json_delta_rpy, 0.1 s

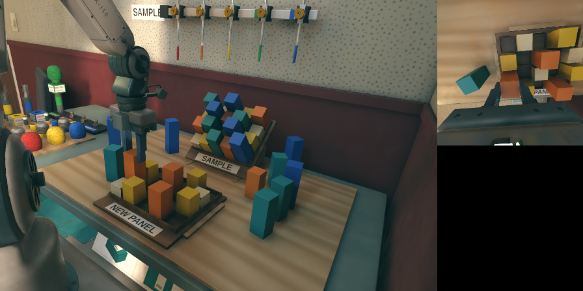R 413 178 118, 0 0 -100, 0 -100 0, 37. Base. Camera 10 -317 408, 79 49 -38, 55 -83 7

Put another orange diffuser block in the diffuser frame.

{"arm": {"position": {"x": -0.5, "y": -0.2, "z": -5.5}, "grip": 0.20}}
